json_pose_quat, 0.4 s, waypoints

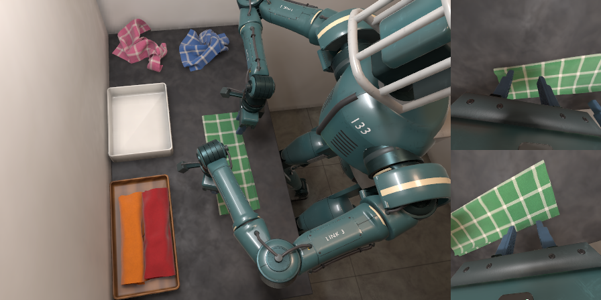R 321 -154 68, 19 0 -98, -18 -98 -3, 42. L 424 31 69, -10 0 -100, -34 -94 3, 49. Camera 511 372 1063, -12 -40 -91, -99 15 6
{"right": {"position": [0.321, -0.154, 0.068], "rotation": [0.008, -0.991, 0.092, -0.093], "gripper": 0.042}, "left": {"position": [0.424, 0.031, 0.069], "rotation": [0.007, 0.984, -0.172, -0.047], "gripper": 0.049}}

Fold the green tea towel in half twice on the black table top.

{"right": {"position": [0.308, -0.098, 0.050], "rotation": [-0.001, -0.994, 0.009, -0.111]}, "left": {"position": [0.425, -0.029, 0.052], "rotation": [0.001, 0.999, -0.024, -0.049], "gripper": 0.046}}
